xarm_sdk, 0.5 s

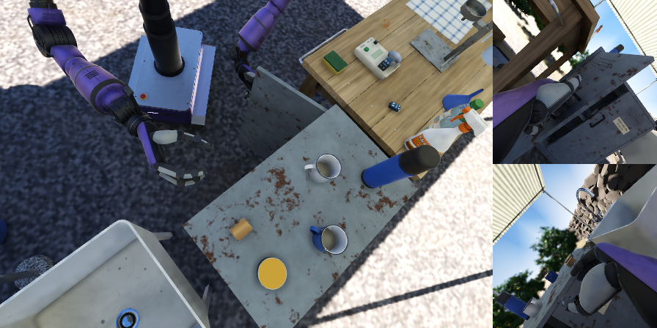R 854 368 918, 2 100 0, 100 -2 0, 66, tips 27 36 217, 37 128 219, 7 128 219, -22 129 213, -48 132 191. L 407 522 577, 97 -26 -1, -26 -97 0, 0, tips 112 -168 139, 41 -141 184, 8 -146 192, -23 -137 186, -41 -65 95. Camera 1107 442 1710, -30 10 -95, -8 99 13
right.set_servo_cartesian([854.2, 368.1, 918.5, -50.7, -89.9, -40.3])
right.set_gripper_position(334)
right.move_thumb(26.6, 35.8, 217.3)
right.move_index(36.5, 128.1, 219.3)
right.move_middle(7.3, 127.8, 219.0)
right.move_ring(-21.7, 129.1, 212.8)
right.move_little(-48.3, 132.3, 191.0)
left.set_servo_cartesian([407.3, 521.6, 577.2, -177.3, -89.3, -17.6])
left.set_gripper_position(0)
left.move_thumb(112.3, -167.6, 139.2)
left.move_index(40.7, -141.0, 184.2)
left.move_middle(8.4, -145.9, 192.1)
left.move_ring(-23.4, -137.2, 185.8)
left.move_little(-41.5, -64.7, 94.7)

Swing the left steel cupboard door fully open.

right.set_servo_cartesian([854.3, 367.9, 918.5, -64.7, -89.9, -26.4])
right.set_gripper_position(335)
right.move_thumb(26.7, 35.6, 217.3)
right.move_ring(-21.7, 129.0, 212.8)
right.move_little(-48.2, 132.8, 191.0)
left.set_servo_cartesian([319.8, 597.0, 577.0, -255.6, -89.7, 52.8])
left.move_index(40.4, -140.3, 183.1)
left.move_middle(8.4, -149.9, 195.1)
left.move_ring(-23.4, -136.0, 185.3)
